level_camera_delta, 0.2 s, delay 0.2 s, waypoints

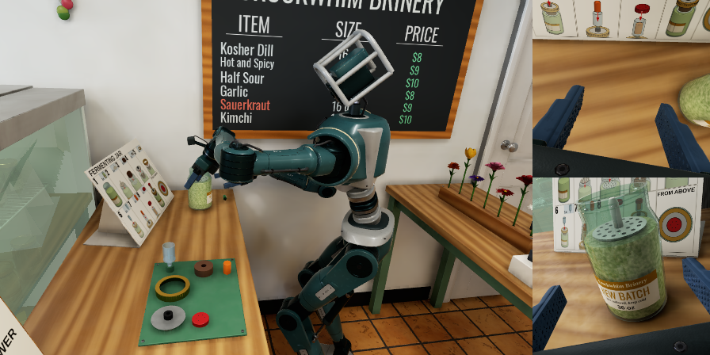R -164 545 1376, -88 15 -45, -45 0 89, 110. L -238 462 1145, -54 83 14, 25 0 97, 68. Base. Camera 1454, 2 36 93, 100 -5 0

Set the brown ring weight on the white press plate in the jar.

R500500500501499501500 L522534404500478500500 B500500500
